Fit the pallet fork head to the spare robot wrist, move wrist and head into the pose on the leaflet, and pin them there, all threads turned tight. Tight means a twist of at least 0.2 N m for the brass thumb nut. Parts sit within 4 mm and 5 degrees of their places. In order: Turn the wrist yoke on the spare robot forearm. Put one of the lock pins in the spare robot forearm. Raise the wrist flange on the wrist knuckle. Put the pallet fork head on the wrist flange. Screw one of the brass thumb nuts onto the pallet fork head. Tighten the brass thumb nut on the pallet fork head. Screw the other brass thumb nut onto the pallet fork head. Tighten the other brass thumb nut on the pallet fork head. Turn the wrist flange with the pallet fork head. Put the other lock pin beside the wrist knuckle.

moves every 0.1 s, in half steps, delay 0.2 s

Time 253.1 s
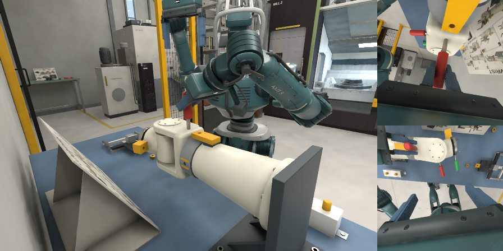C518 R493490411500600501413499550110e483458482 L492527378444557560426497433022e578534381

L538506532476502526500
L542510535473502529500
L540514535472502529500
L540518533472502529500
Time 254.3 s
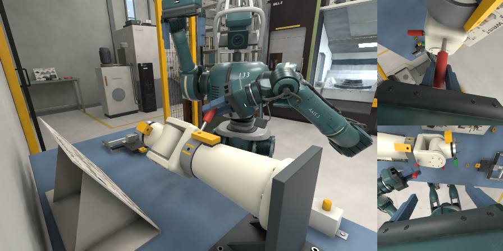C518 R493490411500600501413500550110e483458482 L509537393414539533449427454023e613559386

L525544517472500527500
L521548515472500529500
L519550514472500529500
L516552510472500527500
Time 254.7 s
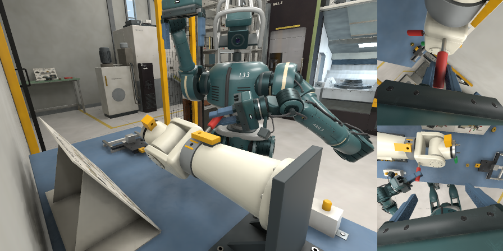C518 R493490411500600501413500550110e483458482 L513544396407525527467411469023e624569395

L515552507472500527500
L511554504472500527500
L507554504474500527500
L504546501477498522500
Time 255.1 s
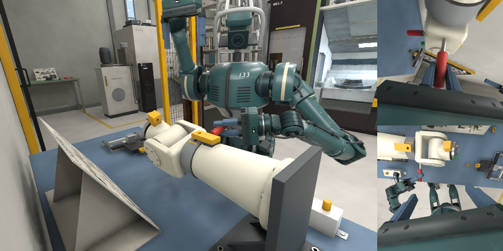C518 R493490411500600501413500550110e483458482 L515553399403507524490401490023e632582411

L502538498483498515500
L500524498490500508500
hold
hold
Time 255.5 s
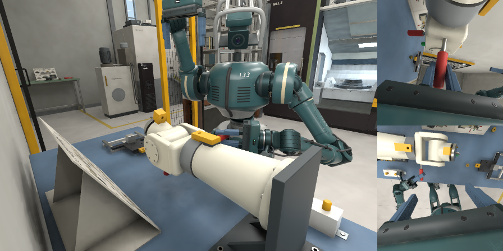C518 R493490411500600501413499550110e483458482 L516559399403497523503400501023e631589420

hold
L500500500500500500500
hold
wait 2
L500500500500500502523
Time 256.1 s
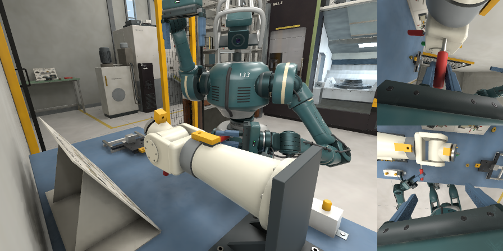C518 R493490411500600501413499550110e483458482 L516559399403497524503400501023e631589420

hold
hold
hold
hold
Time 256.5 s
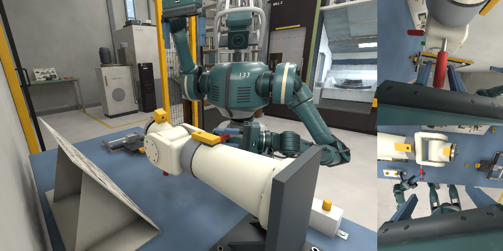C518 R493490411500600501413499550110e483458482 L516559399403497524504400501045e631589420

hold
L505502497498500498500
L520508494
L541510488498500498490
L568508479501498496500
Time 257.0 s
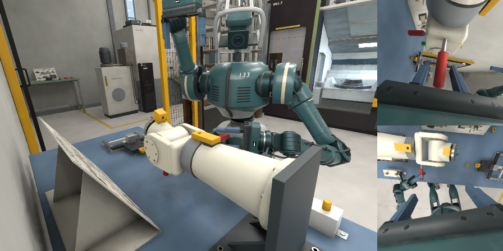C518 R493490411500600501413499550110e483458482 L517559399403498524503400502046e631589420

L577506475502494490500
L561510472504490478500
L539512471508486471500
L527514471509484467500
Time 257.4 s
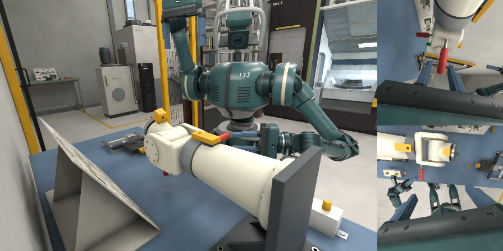C518 R493490411500600501413499550110e483458482 L531562394402506520494400500036e644582424

L522514472509484465500
L522514474509484465500
L522514474509484467500
L524514474509484467500
